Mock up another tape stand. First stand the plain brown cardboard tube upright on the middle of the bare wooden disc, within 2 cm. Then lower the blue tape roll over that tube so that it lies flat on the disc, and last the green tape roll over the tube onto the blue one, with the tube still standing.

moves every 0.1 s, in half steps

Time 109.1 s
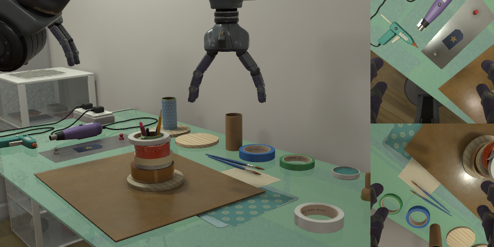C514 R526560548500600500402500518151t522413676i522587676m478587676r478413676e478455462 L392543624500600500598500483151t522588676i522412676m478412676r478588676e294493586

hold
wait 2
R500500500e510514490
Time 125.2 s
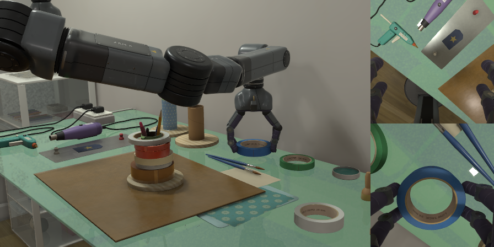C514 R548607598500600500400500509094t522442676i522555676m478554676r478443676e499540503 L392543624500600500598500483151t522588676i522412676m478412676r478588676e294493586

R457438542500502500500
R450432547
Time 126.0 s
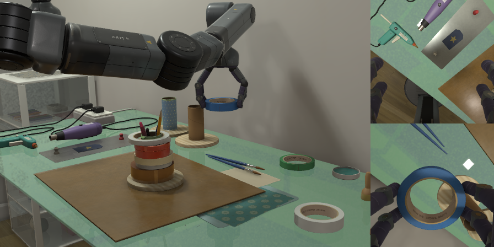C514 R525577621500600500401500514094t522442676i522555676m478554676r478443676e494534520 L392543624500600500598500483151t522588676i522412676m478412676r478588676e294493586

R440440556500504500500
R437448561
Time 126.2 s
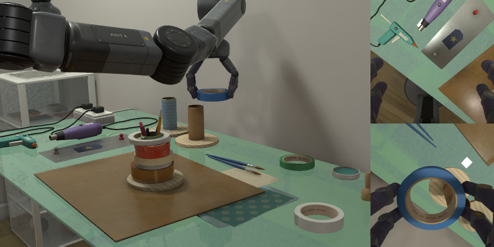C514 R519571627500600500401500515094t522442676i522555676m478554676r478443676e491532526 L392543624500600500598500483151t522588676i522412676m478412676r478588676e294493586

R441466558500502500500
R447488552500504500500
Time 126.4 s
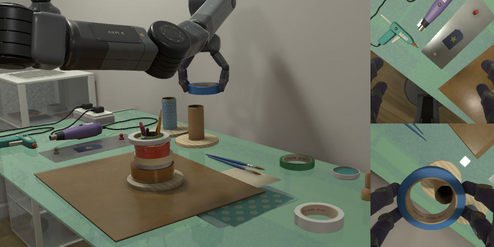C514 R512568633500600500401500516094t522442676i522555676m478554676r478443676e487529533 L391543624500600500598500483151t522588676i522412676m478412676r478588676e294493586

R459516539
R473542526
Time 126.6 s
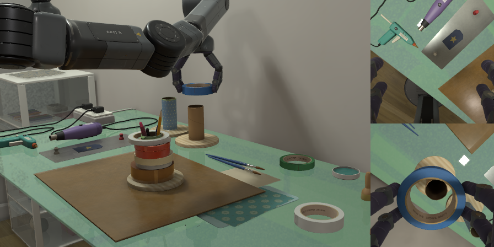C514 R508571637500600500402500517094t522442676i522555676m478554676r478443676e484529537 L391543624500600500598500483151t522588676i522412676m478412676r478588676e294493586

R487550515
R494542506
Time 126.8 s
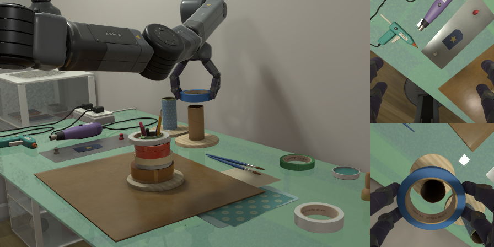C514 R507576639500600500402500517094t522442676i522555676m478554676r478443676e483531538 L392543624500600500598500483151t522588676i522412676m478412676r478588676e294493586

R497524501
R498508499
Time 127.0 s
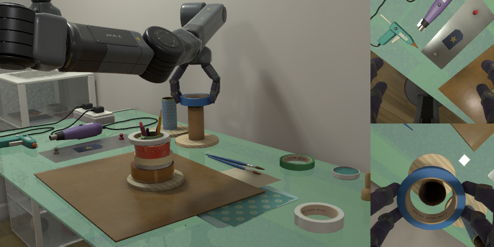C514 R507579639500600500401500517094t522442676i522555676m478554676r478443676e483532537 L392543624500600500598500483151t522588676i522412676m478412676r478588676e294493586

hold
hold
R501502498
